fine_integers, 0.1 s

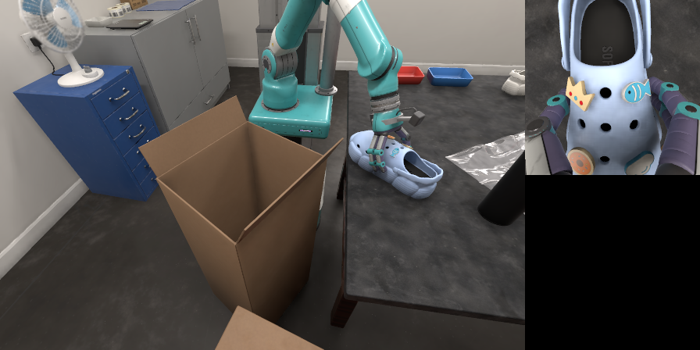R 419 350 780, 36 33 -87, 67 -75 0, 78, tips 0 -49 123, 10 41 124, -10 46 123. Camera 941 178 1199, -69 -21 -69, -24 97 -6
41950,35017,78013,-26877,-10239,-6935,7818,0,-4928,12296,967,4106,12360,-967,4552,12282

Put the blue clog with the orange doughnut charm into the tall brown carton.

41966,35002,77875,-26912,-10255,-6927,6200,0,-2583,12194,967,2441,12253,-967,2409,12232
